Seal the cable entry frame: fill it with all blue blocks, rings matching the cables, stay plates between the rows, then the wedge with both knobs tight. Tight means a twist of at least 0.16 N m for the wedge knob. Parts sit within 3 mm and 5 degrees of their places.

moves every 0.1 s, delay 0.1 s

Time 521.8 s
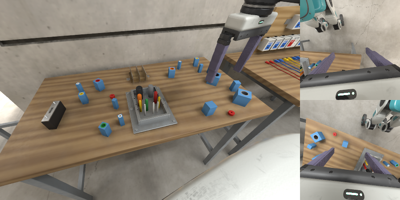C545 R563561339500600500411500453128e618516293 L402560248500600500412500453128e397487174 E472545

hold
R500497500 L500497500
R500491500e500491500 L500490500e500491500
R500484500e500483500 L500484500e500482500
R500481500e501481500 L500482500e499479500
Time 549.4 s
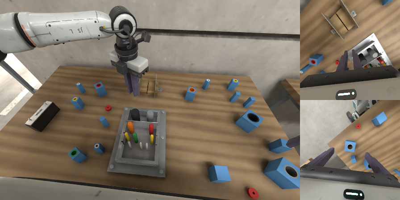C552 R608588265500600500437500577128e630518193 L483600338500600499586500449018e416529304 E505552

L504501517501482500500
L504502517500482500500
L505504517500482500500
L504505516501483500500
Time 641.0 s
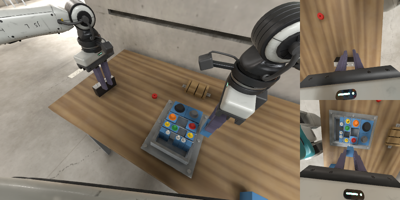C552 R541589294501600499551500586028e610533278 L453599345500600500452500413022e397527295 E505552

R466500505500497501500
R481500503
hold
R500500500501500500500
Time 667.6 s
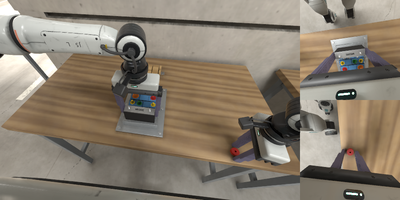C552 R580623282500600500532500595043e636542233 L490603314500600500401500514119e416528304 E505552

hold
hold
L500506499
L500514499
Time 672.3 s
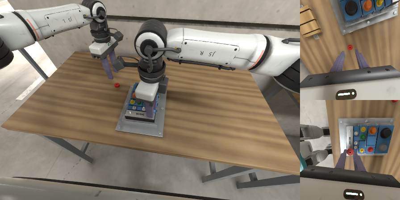C552 R501600312501600500530500595026e574536296 L454603370501600500468500405043e416531305 E505552

R500500500
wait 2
R500502500
R499505500
R499507500
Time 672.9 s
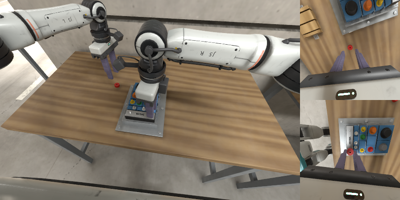C552 R501600312501600500530500595026e574537296 L454603370501600500468500405043e416531305 E505552

R500507500
hold
hold
R500503500
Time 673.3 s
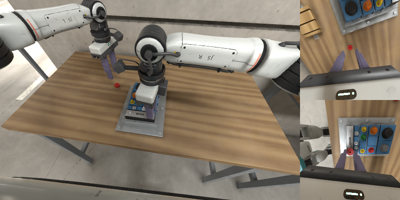C552 R501602312501600500530500595026e574538296 L454603370501600500468500405043e416531305 E505551

hold
R500500500501500501500
hold
R500501500
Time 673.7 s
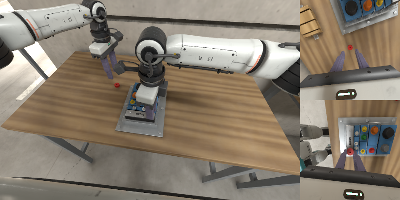C552 R501603311500600501530499595026e575538296 L454603370501600500468500405043e416531305 E505552

R500504501
R500505500500512500500
R499502499500534500500
R498501498500549500500
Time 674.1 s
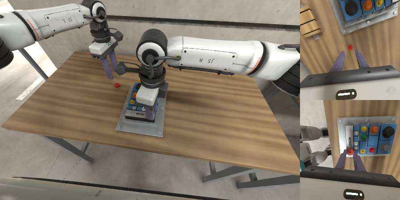C552 R501604311500600501543500590026e575539296 L454603370501600500468500405043e416531305 E505552

R498501499500554500500
R498501499500555500500
R498501499500555500500
R498501500500554500500
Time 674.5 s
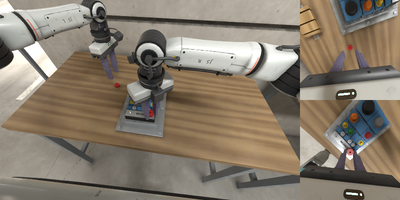C552 R501604311500600500591500541026e574539296 L454603370501600500468500405043e416531305 E505552

R498500500500554500500
R498500501501555500500
R499500501500555500500
R499500501500544500510
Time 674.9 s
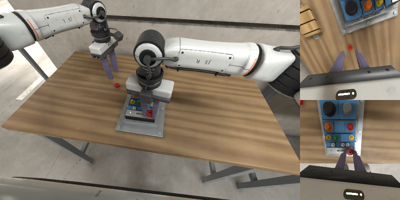C552 R500604311500600500588500452026e573540296 L454603370501600500468500405043e416531305 E505552

R500500501500525499505
R501500500500498499500
R502500499500469500500
R502500499500451500500
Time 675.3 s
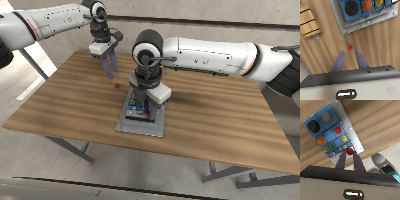C552 R500604311500600500577500436031e573540296 L454603370501600500468500405043e416531305 E505552

R502500499500445500500
R501500500500445500500
R501500500500445500500
R502500500500445499500
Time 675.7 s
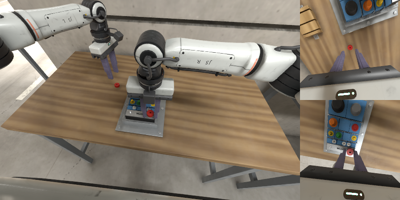C552 R500604311500600500600500501031e574539296 L454603370501600500468500405043e416531305 E505552

R502500501500445499500
R501500501500445500500
R501500502499446500500
R501500501499456500488
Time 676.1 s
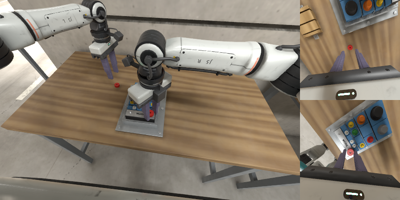C552 R501604311500600501559499581031e575539296 L454603370501600500468500405043e416531305 E505552

R501500501500475500500
R500500500500503500500
R499500499500532500500
R499500498500549500500
